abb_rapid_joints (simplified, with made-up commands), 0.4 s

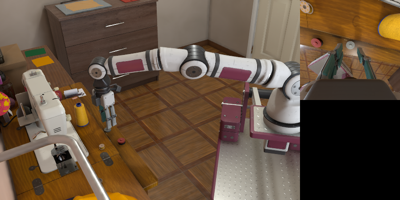R joints 71 70 -19 31 18 81 -50, 523 -709 50, -1 0 -100, -51 -86 1, 42. Torso joints 254. Camera 1448 -226 795, -80 -25 -54, -27 96 -5
MoveAbsJ [70.9,69.9,-19.2,30.6,17.7,80.7,-49.6], v10, fine, tool0;
g_MoveTo 41.7;
Set_torso [254.2];

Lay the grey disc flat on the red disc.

MoveAbsJ [70.8,71.0,-18.8,33.0,17.8,77.4,-50.1], v80, fine, tool0;
